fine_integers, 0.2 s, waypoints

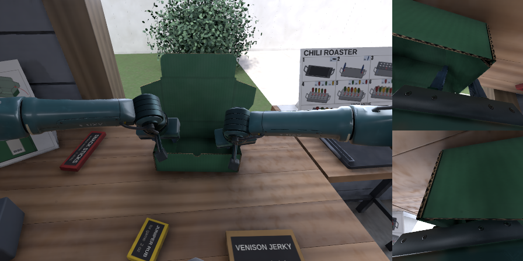R 583 -125 28, 56 -14 -81, -1 98 -18, 25. L 579 97 55, 54 -4 -84, 2 100 -4, 46. Base. Camera 113 0 450, 79 0 -61, 0 -100 0
58298,-12507,2778,-797,25358,-2223,2487,57856,9713,5524,77,25697,-562,4553,0,0,0

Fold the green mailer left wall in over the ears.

58399,-12488,1477,-848,25195,-2244,2394,58681,10339,3737,193,25355,-177,3960,-8,3,0
